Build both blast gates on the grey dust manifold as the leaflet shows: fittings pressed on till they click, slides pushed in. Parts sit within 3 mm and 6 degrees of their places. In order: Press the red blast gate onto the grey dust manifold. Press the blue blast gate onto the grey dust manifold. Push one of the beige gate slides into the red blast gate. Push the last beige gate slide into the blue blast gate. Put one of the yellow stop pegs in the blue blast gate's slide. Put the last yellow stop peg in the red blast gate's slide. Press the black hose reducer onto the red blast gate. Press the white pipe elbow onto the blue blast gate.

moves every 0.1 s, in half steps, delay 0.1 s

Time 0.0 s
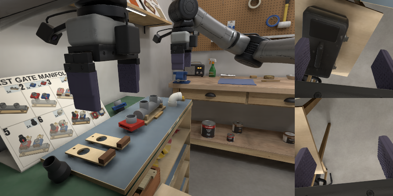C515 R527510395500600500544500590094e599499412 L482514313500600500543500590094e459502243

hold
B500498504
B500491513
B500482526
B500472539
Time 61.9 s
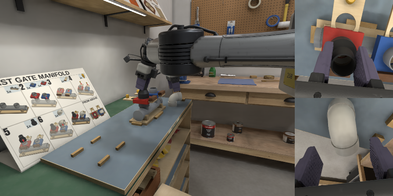C515 R536549482517598502486501599072e605507508 L489535436469594516544500590033e517497348

L501498499
L500496500
hold
L500496500
hold
R497502500 L500496500500500500517
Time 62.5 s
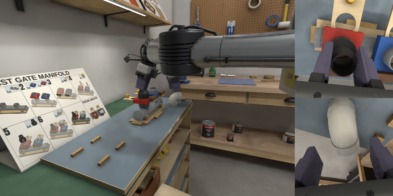C515 R536549481517598502486501599072e605507508 L489535436469594516544500590033e517497348

R490516499 L500498500
R484532499 L500500500
R486548498
R491556498501498501500
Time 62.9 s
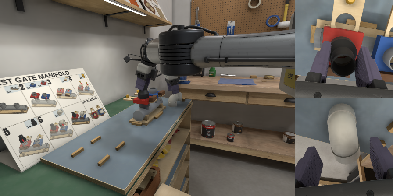C515 R534554481517598502486501599072e603509507 L489535436469594516544500590042e517497348

R500554500
R504544501500500500460 L501498499
R504528501500500500460 L505484497e498484496
R503514500500500500460 L510468495
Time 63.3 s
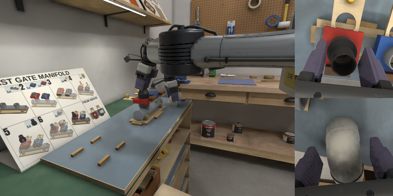C515 R534564481518598502486500599072e603513506 L490535436469594516544500590050e517497348

R501506499 L513454488
L514450478500500500540
R500500500500500500460 L506460460500500500540
R500500500500500500460 L495478442500500500540
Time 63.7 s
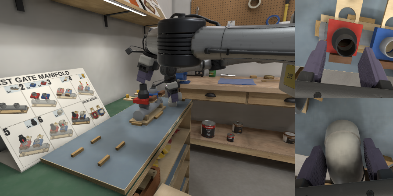C515 R534565481517598502486500599052e603514506 L492525433469594516544499590050e516491345

R500500500500500500460 L489492426499500499540
R500496500500500500490 L487498419499500499533e479498422
R499478499500500500490 L488500430e485496427
R496454499500496500490 L491500449
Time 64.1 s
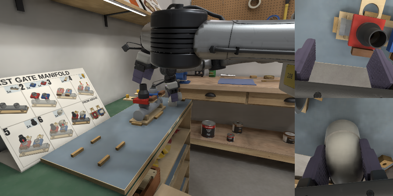C515 R534565481517598502486500599045e603514506 L490523417469594515544500590083e511491332

R480428495500482500500 L496500475
R463410494500468500500
R447406487500454500500e446452479
R438408482500446500500e440434474
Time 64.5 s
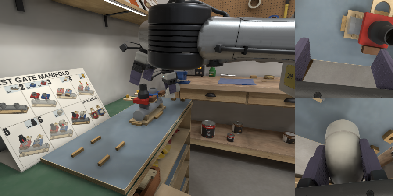C515 R529549480517598505470500595045e600509505 L489523413469594515544500590093e510490325

R434410478500440500500e439420469
R432414471501438501500e438424461 L500502500
R431424457501436501500e441438455
R436442443500436500500e440448450
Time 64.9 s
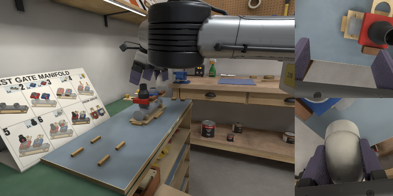C515 R515531475513598512433500574045e587494498 L489524413469594515544500590093e510490325

R447468436500446500500e451456453
R460496443501458501500
R477524463500476500500
R492538482500490500500
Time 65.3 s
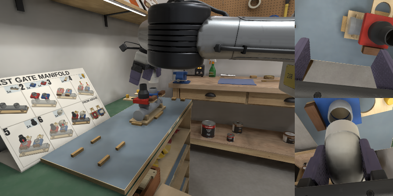C515 R505526463508598516411500546045e577486489 L489523413469594515544500590093e510490325

R498528496
R500510500
hold
hold
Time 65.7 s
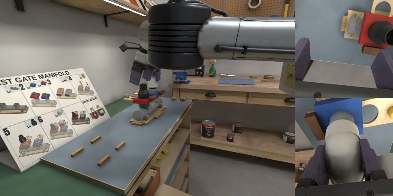C515 R504531462508598516410500544045e575489488 L489524413469594515544500590093e510490325

R500504500500498500500
R500510500
R499516499
R500520500
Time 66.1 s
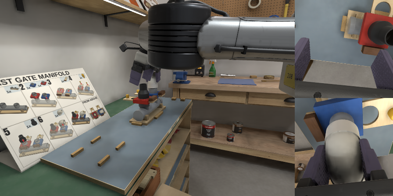C515 R504532462507598516410500543045e575489488 L489524413469594515544500590093e510490325

R500526500
R500532500
R500530500
R500524500
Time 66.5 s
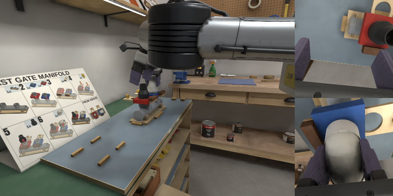C515 R504538462508598516410500543045e575492488 L489524413469594515544500590093e510490325

R500514500
R500510500
R500504500
R500498500
R500496500
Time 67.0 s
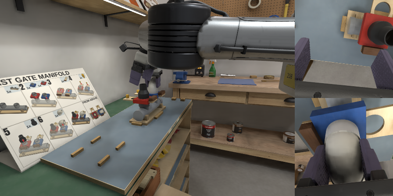C515 R504539462508598516410500543045e575493488 L489524413469594515544500590093e510490325

hold
hold
R500498500500500500523 L508490483
R499500499 L519478461
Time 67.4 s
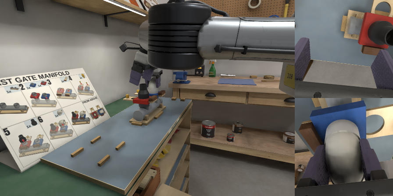C515 R504539462508598516410500543045e575493488 L490524412469594515544500590093e510490325

L530466436
L541458421
L545452411
R501498501 L545452411
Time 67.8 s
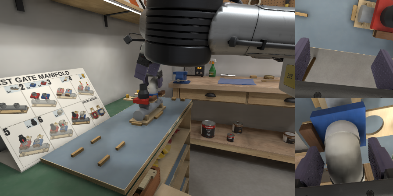C515 R504539461508598516410500543068e575493488 L497516399469594516544500590093e509488313

R500480500 L537462429
R500460500 L527472449
R499440501e498466496 L514486472
R503432503e504458498
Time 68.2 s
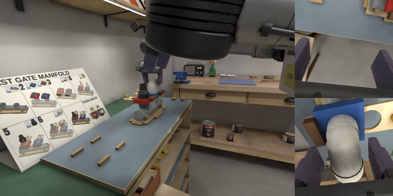C515 R504534461508598516410500543068e575492488 L503509385469594516544500590093e510484300

R517430502 Le501492499
R536438505500500500526
R561450509e547460534
R581464511e566464546
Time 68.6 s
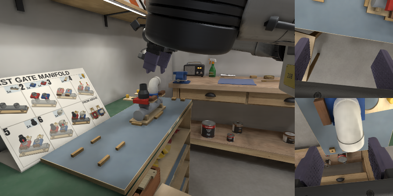C515 R509520462507598516410500543068e578484490 L504509385469594515544500590093e511483298

R596468513e572472548
R598470513e578468545
R581476511e569468534
R560482508
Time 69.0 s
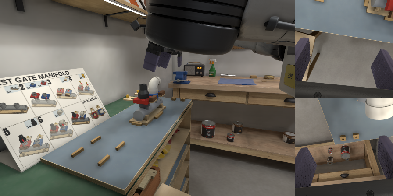C515 R528513465507598516410499543094e592477499 L504509385469594515544500590093e511483298

R531492504
hold
hold
hold
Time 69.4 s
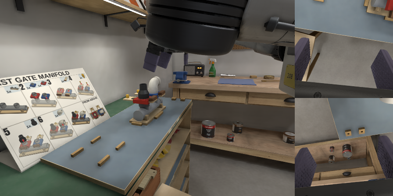C515 R534512466507598516410500543094e599474502 L504509385469594515544500590093e511483298

hold
hold
hold
hold
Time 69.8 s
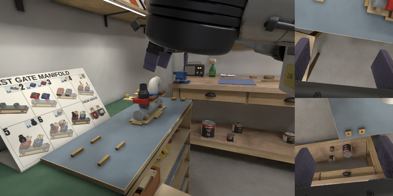C515 R534512466507598516410500543094e599474502 L504509385469594515544500590093e511483298

hold
hold
hold
hold
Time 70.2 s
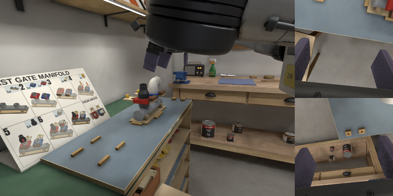C515 R534512466507598516410500543094e599474502 L504509385469594515544500590093e511483298

done
